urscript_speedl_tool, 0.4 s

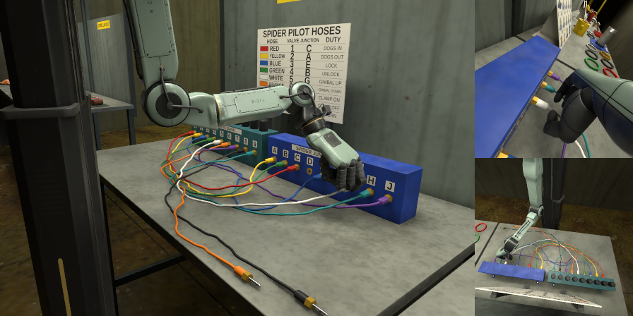R 271 349 876, 11 98 14, 60 5 -80, 11, tips 22 35 128, 23 78 130, 8 52 89, -13 48 80. Base. Camera 415, 0 29 96, 100 0 0

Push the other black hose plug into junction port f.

speedl(in_tool([-0.083, 0.037, -0.096, -0.05, 0.03, 0.45]), a=5)
rq_move(230)
set_thumb([0.000, 0.000, 0.000])
set_index([0.000, 0.000, 0.000])
set_middle([0.000, 0.000, 0.000])
set_ring([0.000, 0.000, 0.000])
set_base([0.000, 0.000, 0.000])
